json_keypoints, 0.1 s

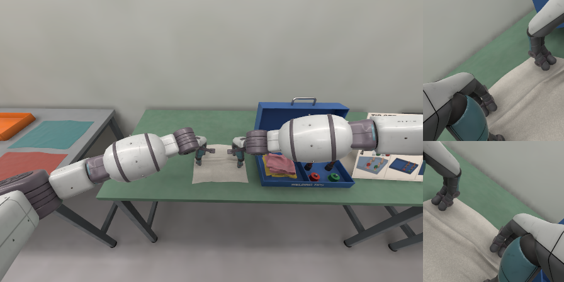R 722 -132 20, 0 0 -100, 99 10 0, 56, tips 21 16 153, 30 92 155, 6 92 154. L 728 55 21, 0 0 -100, -99 15 0, 48, tips 21 -24 153, 30 -92 154, 5 -92 155. Base. Head 0 44. Camera 198 0 646, 72 0 -69, 0 -100 0
{"right": {"points": [721.9, -132.3, 140.2, 684.6, -135.7, 20.0, 760.2, -127.9, 20.3], "thumb": [21.1, 15.9, 153.1], "index": [29.7, 92.4, 154.5], "middle": [5.9, 92.0, 154.2]}, "left": {"points": [727.5, 55.3, 140.7, 694.1, 59.9, 20.6, 761.5, 49.9, 20.7], "thumb": [21.3, -23.6, 152.8], "index": [29.7, -92.4, 154.1], "middle": [5.4, -91.8, 154.5]}, "base": [0.0, 0.0, 0.000], "head": [0.000, 0.767]}

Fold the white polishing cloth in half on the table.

{"right": {"points": [721.8, -132.2, 137.6, 686.4, -135.5, 17.5, 758.3, -128.1, 17.8], "thumb": [21.1, 20.5, 153.1], "index": [29.7, 92.6, 154.5], "middle": [6.0, 91.6, 154.2]}, "left": {"points": [727.5, 55.3, 139.6, 698.1, 59.3, 19.5, 757.3, 50.5, 19.7], "thumb": [21.4, -27.3, 152.8], "index": [29.7, -89.1, 154.1], "middle": [5.4, -87.4, 154.5]}, "base": [-0.1, 0.0, 0.000]}
